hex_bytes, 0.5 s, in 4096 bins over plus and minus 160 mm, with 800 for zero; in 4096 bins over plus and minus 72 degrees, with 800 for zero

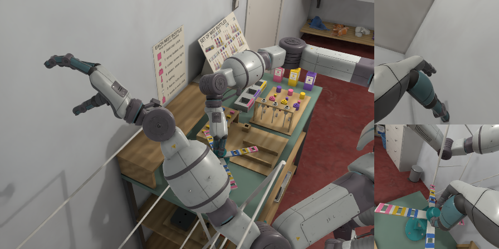R 96 913 909, 3 100 0, -3 0 -100, 17, tips 22 32 153, 23 82 155, 9 56 78. L -319 456 685, -97 18 16, 17 98 -10, 119, tips 21 14 152, 30 -130 154, 6 -130 154. Camera 1158, -2 65 76, 100 4 0

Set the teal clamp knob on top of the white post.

7DB829891800800800FCB800800800800800800800800800800800800800800800000800800800800800800800800800
